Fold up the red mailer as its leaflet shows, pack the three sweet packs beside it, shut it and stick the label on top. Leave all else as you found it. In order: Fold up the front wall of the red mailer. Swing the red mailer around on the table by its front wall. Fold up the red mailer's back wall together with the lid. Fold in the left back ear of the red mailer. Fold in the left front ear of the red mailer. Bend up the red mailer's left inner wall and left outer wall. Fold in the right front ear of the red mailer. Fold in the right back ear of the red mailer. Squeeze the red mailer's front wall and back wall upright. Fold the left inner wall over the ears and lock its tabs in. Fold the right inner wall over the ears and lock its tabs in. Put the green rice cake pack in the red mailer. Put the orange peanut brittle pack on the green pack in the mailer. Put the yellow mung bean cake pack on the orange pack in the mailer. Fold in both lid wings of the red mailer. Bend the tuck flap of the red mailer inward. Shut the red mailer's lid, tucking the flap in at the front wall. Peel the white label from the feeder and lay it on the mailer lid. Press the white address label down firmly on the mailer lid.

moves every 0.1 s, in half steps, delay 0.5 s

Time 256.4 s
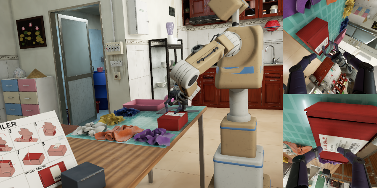C509 R544600654465585461589517458038t500472646i500526645e605506708 L544575606480544588445421526073t500545646i500455646e546522495

R500508504i500505504
R500500504i500505504
R503490503i500505504
R511482498i500505503
R523478490
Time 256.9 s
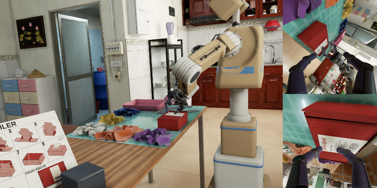C509 R544600654466585460589516458037t500472646i500526644e605507707 L543575605480543588445421526073t500545646i500455646e546521494

R538486485i500499498
R544496481i500497498
R533510487i500497498
R513520494
R503522499
